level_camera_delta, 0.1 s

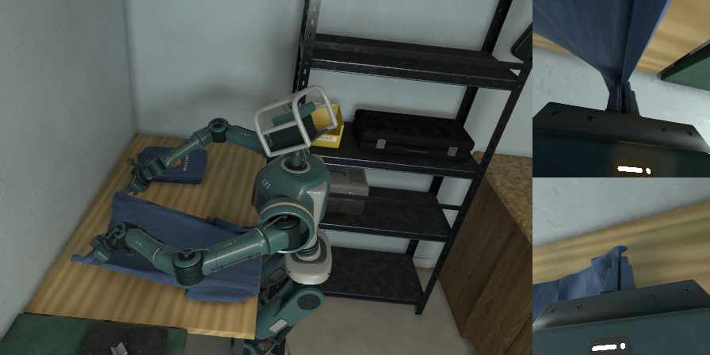R -493 1108 1461, -71 71 5, 6 0 100, 2. L -511 1107 1072, -72 70 3, -4 0 -100, 3. Base. Camera 2025, 5 55 83, 100 -9 0

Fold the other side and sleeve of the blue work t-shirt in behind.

R505474503501500504498 L505474499500500503499 B500500500
